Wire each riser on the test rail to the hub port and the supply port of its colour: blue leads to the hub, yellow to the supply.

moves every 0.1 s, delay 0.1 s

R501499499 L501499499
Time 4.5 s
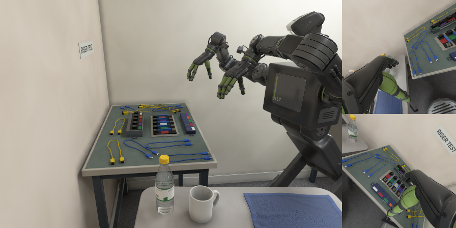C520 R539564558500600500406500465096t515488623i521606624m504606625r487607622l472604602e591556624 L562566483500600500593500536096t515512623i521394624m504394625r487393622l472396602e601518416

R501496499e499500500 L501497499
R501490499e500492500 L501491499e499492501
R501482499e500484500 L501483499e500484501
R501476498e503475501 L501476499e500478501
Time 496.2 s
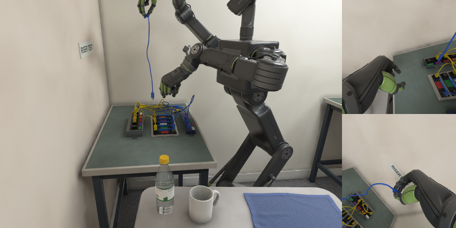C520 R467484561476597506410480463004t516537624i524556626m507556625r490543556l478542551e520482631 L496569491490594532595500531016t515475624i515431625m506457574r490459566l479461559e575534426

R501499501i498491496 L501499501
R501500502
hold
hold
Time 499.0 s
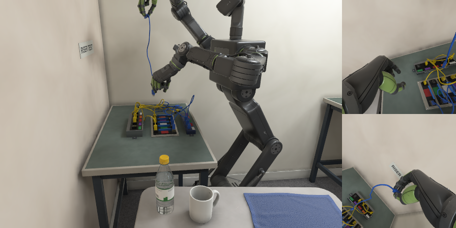C520 R468484561476597506410480462004t516537624i524556625m507556625r490543556l478542551e514476636 L485569513491594532596500528016t515475624i515431625m506457574r490459566l479461559e561534445

R504500494 B502493498
R503499495 B501495499
R503499497
hold
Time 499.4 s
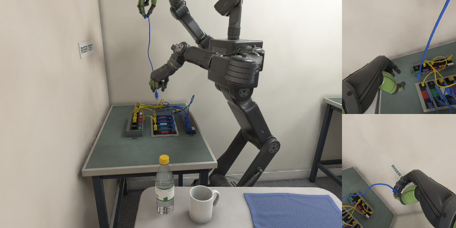C520 R467484561476597506409480463004t516537624i524556625m507556625r490543556l478542551e513475636 L483569516491594532596500527016t515475624i515431625m506457574r490459566l479461559e559534447

hold
hold
hold
hold
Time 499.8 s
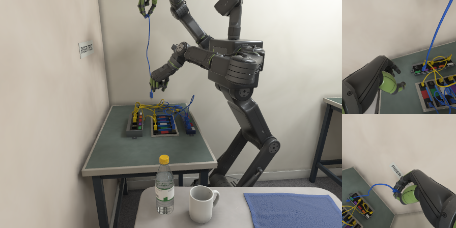C520 R468484561476597506409480463004t516537624i524556625m507556625r490543556l478542551e513475636 L484569516491594532596500527016t515475624i515431625m506457574r490459566l479461559e559534447

hold
hold
hold
hold
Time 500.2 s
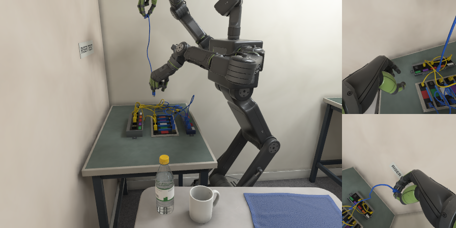C520 R468484561476597506409480463004t516537624i524556625m507556625r490543556l478542551e513475636 L484569516491594532596500527016t515475624i515431625m506457574r490459566l479461559e559534447

hold
hold
hold
hold
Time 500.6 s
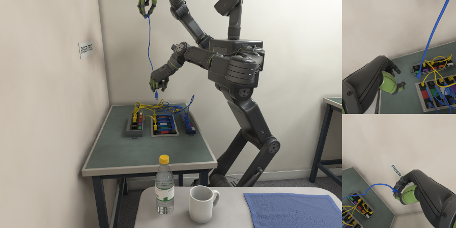C520 R468484561476597506409480463004t516537624i524556625m507556625r490543556l478542551e513475636 L484569516491594532596500527016t515475624i515431625m506457574r490459566l479461559e559534447

hold
hold
hold
hold
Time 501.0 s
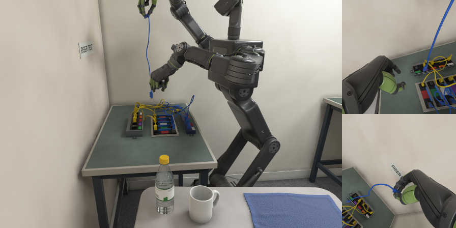C520 R468484561476597506409480463004t516537624i524556625m507556625r490543556l478542551e513475636 L484569516491594532596500527016t515475624i515431625m506457574r490459566l479461559e559534447

hold
hold
hold
hold
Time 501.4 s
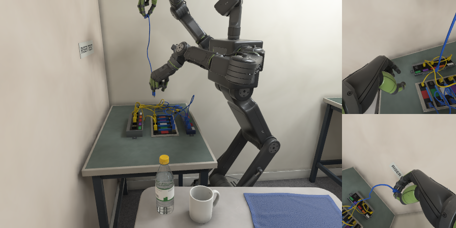C520 R468484561476597506409480463004t516537624i524556625m507556625r490543556l478542551e513475636 L484569516491594532596500527016t515475624i515431625m506457574r490459566l479461559e559534447

hold
hold
hold
hold
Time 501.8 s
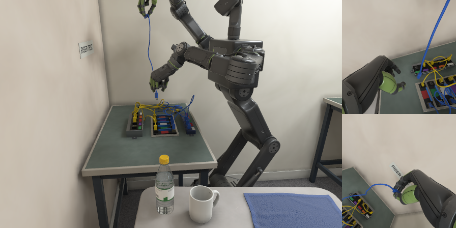C520 R468484561476597506409480463004t516537624i524556625m507556625r490543556l478542551e513475636 L484569516491594532596500527016t515475624i515431625m506457574r490459566l479461559e559534447

hold
hold
hold
hold
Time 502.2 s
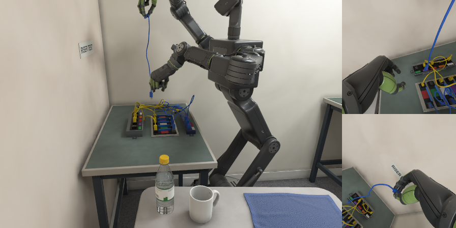C520 R468484561476597506409480463004t516537624i524556625m507556625r490543556l478542551e513475636 L484569516491594532596500527016t515475624i515431625m506457574r490459566l479461559e559534447

hold
hold
hold
hold
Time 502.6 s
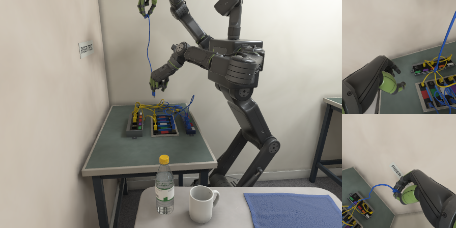C520 R468484561476597506409480463004t516537624i524556625m507556625r490543556l478542551e513475636 L484569516491594532596500527016t515475624i515431625m506457574r490459566l479461559e559534447

hold
hold
hold
hold
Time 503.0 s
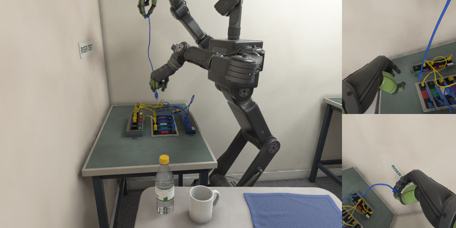C520 R468484561476597506409480463004t516537624i524556625m507556625r490543556l478542551e513475636 L484569516491594532596500527016t515475624i515431625m506457574r490459566l479461559e559534447

hold
hold
hold
hold
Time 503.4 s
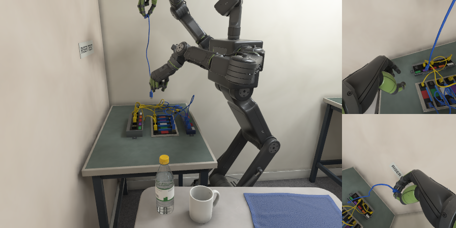C520 R468484561476597506409480463004t516537624i524556625m507556625r490543556l478542551e513475636 L484569516491594532596500527016t515475624i515431625m506457574r490459566l479461559e559534447

hold
Rt503517494m499492497
hold
hold
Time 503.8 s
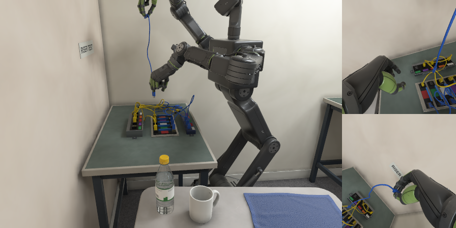C520 R468484561476597506409480463004t516537624i524556625m507556626r490543556l478542551e513475636 L484569516491594532596500527016t515475624i515431625m506457574r490459566l479461559e559534447

hold
hold
hold
hold
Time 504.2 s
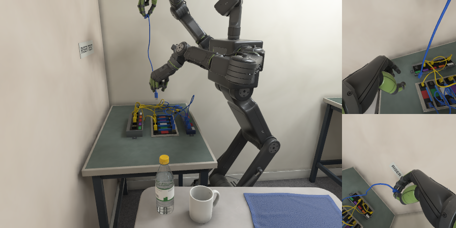C520 R468484561476597506409480463004t516537624i524556625m506555626r490543556l478542551e513475636 L484569516491594532596500527016t515475624i515431625m506457574r490459566l479461559e559534447

hold
hold
hold
hold
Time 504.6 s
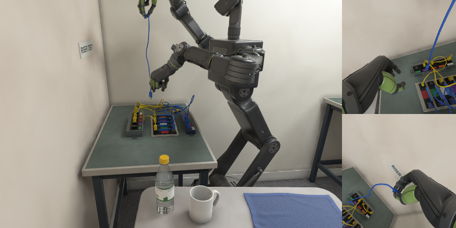C520 R468484561476597506409480463004t516537624i524556625m506555626r490543556l478542551e513475636 L484569516491594532596500527016t515475624i515431625m506457574r490459566l479461559e559534447

hold
hold
hold
hold
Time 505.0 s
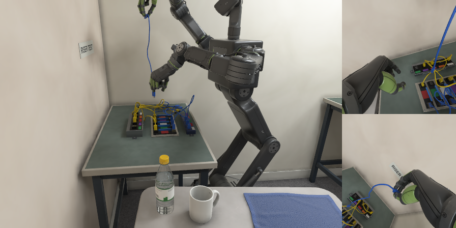C520 R468484561476597506409480463004t516537624i524556625m506555626r490543556l478542551e513475636 L484569516491594532596500527016t515475624i515431625m506457574r490459566l479461559e559534447

hold
hold
hold
hold
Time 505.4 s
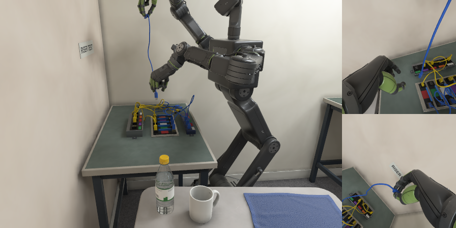C520 R468484561476597506409480463004t516537624i524556625m506555626r490543556l478542551e513475636 L484569516491594532596500527016t515475624i515431625m506457574r490459566l479461559e559534447

hold
hold
hold
hold
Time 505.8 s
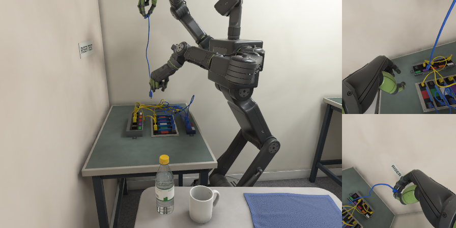C520 R468484561476597506409480463004t516537624i524556625m506555626r490543556l478542551e513475636 L484569516491594532596500527016t515475624i515431625m506457574r490459566l479461559e559534447

hold
hold
hold
Rt501517494m499492496
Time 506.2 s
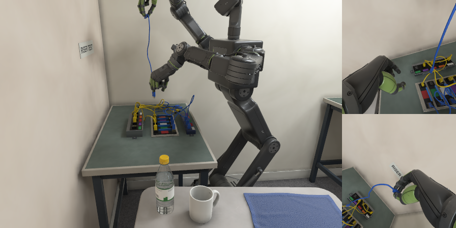C520 R468484561476597506409480463004t516537624i524556625m506555626r490543556l478542551e513475636 L484569516491594532596500527016t515475624i515431625m506457574r490459566l479461559e559534447

hold
hold
hold
hold
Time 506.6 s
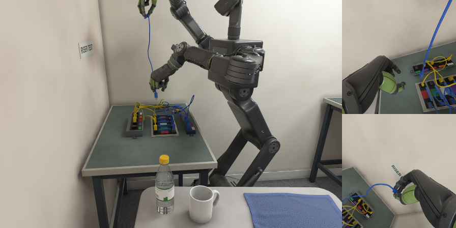C520 R468484561476597506409480463004t515537624i524556625m506555626r490543556l478542551e513475636 L484569516491594532596500527016t515475624i515431625m506457574r490459566l479461559e559534447

hold
hold
hold
hold
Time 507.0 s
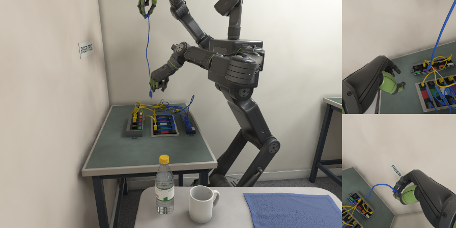C520 R468484561476597506409480463004t515537624i524556625m506555626r490543556l478542551e513475636 L484569516491594532596500527016t515475624i515431625m506457574r490459566l479461559e559534447

hold
hold
hold
hold
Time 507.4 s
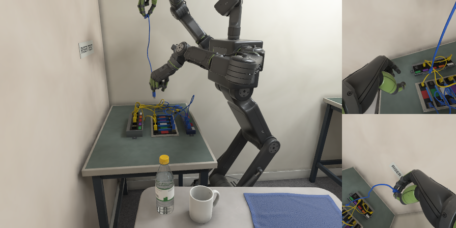C520 R468484561476597506409480463004t515537624i524556625m506555626r490543556l478542551e513475636 L484569516491594532596500527016t515475624i515431625m506457574r490459566l479461559e559534447

hold
hold
hold
hold
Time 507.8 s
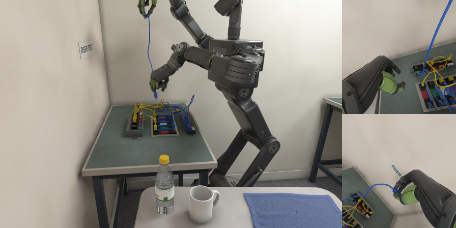C520 R468484561476597506409480463004t515537624i524556625m506555626r490543556l478542551e513475636 L484569516491594532596500527016t515475624i515431625m506457574r490459566l479461559e559534447

hold
hold
hold
hold
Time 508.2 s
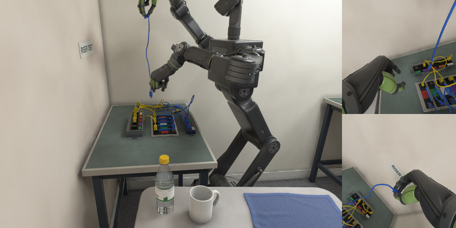C520 R468484561476597506409480463004t515537624i524556625m506555626r490543556l478542551e513475636 L484569516491594532596500527016t515475624i515431625m506457574r490459566l479461559e559534447

hold
hold
hold
hold
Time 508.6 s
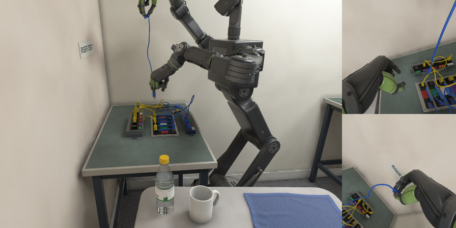C520 R468484561476597506409480463004t515537624i524556625m506555626r490543556l478542551e513475636 L484569516491594532596500527016t515475624i515431625m506457574r490459566l479461559e559534447

hold
hold
hold
hold
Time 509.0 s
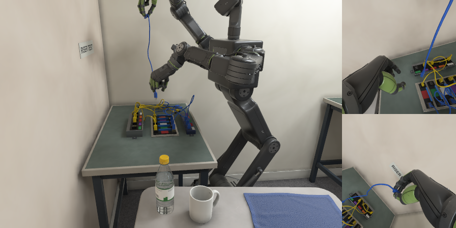C520 R468484561476597506409480463004t515537624i524556625m506555626r490543556l478542551e513475636 L484569516491594532596500527016t515475624i515431625m506457574r490459566l479461559e559534447

hold
hold
hold
hold
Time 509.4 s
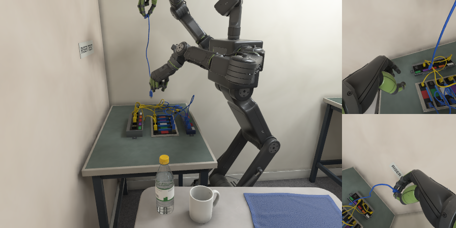C520 R468484561476597506409480463004t515537624i524556625m506555626r490543556l478542551e513475636 L484569516491594532596500527016t515475624i515431625m506457574r490459566l479461559e559534447

hold
hold
hold
hold
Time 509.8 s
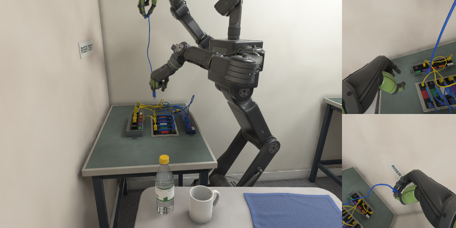C520 R468484561476597506409480463004t515537624i524556625m506555626r490543556l478542551e513475636 L484569516491594532596500527016t515475624i515431625m506457574r490459566l479461559e559534447

hold
hold
hold
hold
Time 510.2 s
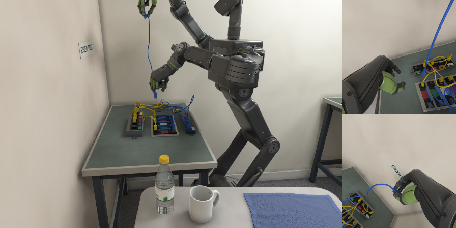C520 R468484561476597506409480463004t515537624i524556625m506555626r490543556l478542551e513475636 L484569516491594532596500527016t515475624i515431625m506457574r490459566l479461559e559534447

hold
hold
hold
hold
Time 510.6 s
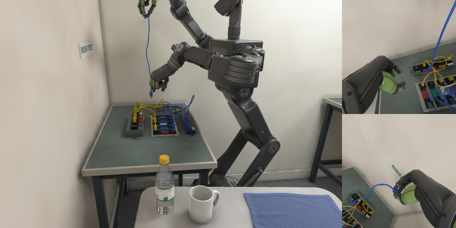C520 R468484561476597506409480463004t515537624i524556625m506555626r490543556l478542551e513475636 L484569516491594532596500527016t515475624i515431625m506457574r490459566l479461559e559534447

hold
hold
hold
hold
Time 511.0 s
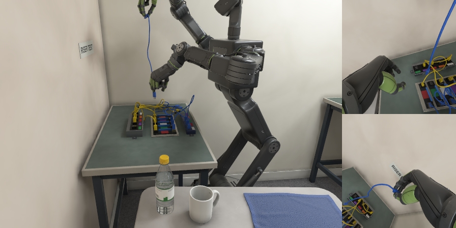C520 R468484561476597506409480463004t515537624i524556625m506555626r490543556l478542551e513475636 L484569516491594532596500527016t515475624i515431625m506457574r490459566l479461559e559534447

hold
hold
hold
hold
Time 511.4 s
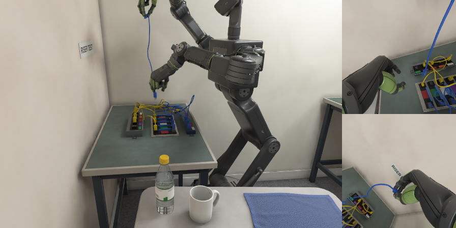C520 R468484561476597506409480463004t515537624i524556625m506555626r490543556l478542551e513475636 L484569516491594532596500527016t515475624i515431625m506457574r490459566l479461559e559534447

hold
hold
hold
hold
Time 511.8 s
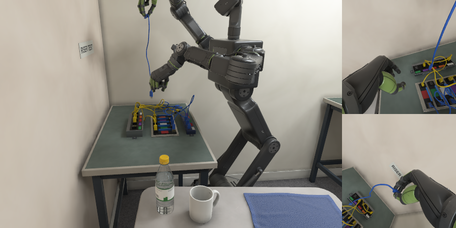C520 R468484561476597506409480463004t515537624i524556625m506555626r490543556l478542551e513475636 L484569516491594532596500527016t515475624i515431625m506457574r490459566l479461559e559534447

Rt500516494
hold
hold
hold
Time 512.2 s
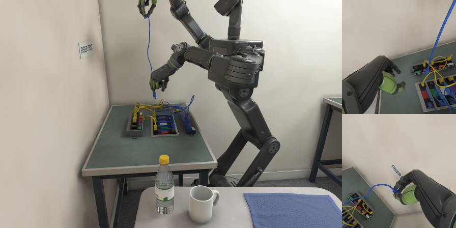C520 R468484561476597506409480463004t515537624i524556625m506555626r490543556l478542551e513475636 L484569516491594532596500527016t515475624i515431625m506457574r490459566l479461559e559534447

hold
L507491507499493500500
L515484514499487500500
L521490522499483500500
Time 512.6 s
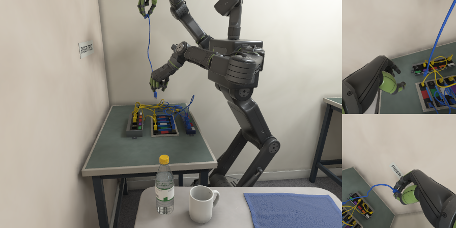C520 R468484561476597506409480463004t515537624i524556625m506555626r490543556l478542551e513475636 L485567517489594531594500534016t515475624i515431625m506457574r490459566l479461559e556532448

L523502527498482499500
L520511529498482499500
L513516529499482499500
L504519527499482499500e459500537
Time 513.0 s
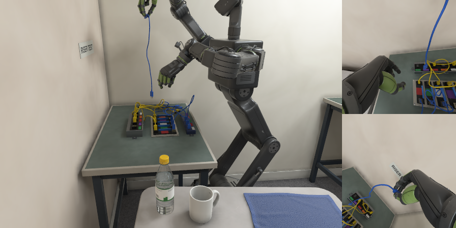C520 R468484561476597506409480463004t515537624i524556625m506555626r490543556l478542551e513475636 L493569528482595526582500557016t515475624i515431625m506457574r490459566l479461559e541531459

L497519523499484500500e466493535
L493514516499489500500e478487526
L492509510499494500500e487487518
L495505505e494492509
